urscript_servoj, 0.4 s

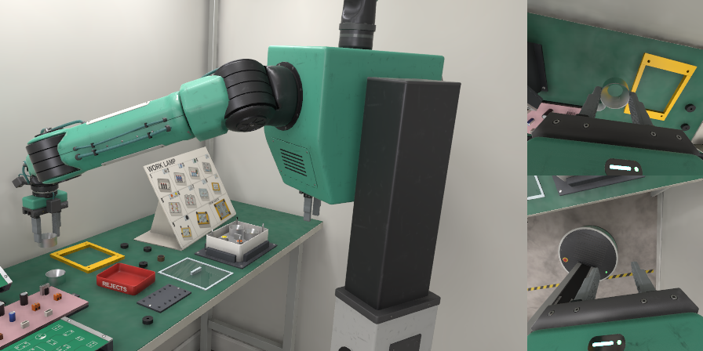R joints 66 45 -99 135 -120 85 63, 344 -149 180, 0 0 -100, 50 -87 0, 56. L joints 54 53 -64 60 73 -76 35, 643 551 107, 0 0 -100, 50 -87 0, 48. Torso joints 798. Base. Camera -737 696 635, 83 -51 -24, -51 -86 6
servoj([1.1523, 0.7803, -1.7200, 2.3521, -2.0989, 1.4787, 1.0964]) # right
rq_move(126) # right
servoj([0.9350, 0.9237, -1.1199, 1.0546, 1.2782, -1.3190, 0.6037]) # left
rq_move(144) # left
set_torso([0.798])
set_base([0.000, 0.000, 0.0000])

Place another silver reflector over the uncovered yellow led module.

servoj([0.9172, 0.9222, -1.1275, 1.3545, 1.2175, -1.3944, 0.8973]) # left
rq_move(167) # left
set_base([0.000, 0.000, 0.0003])
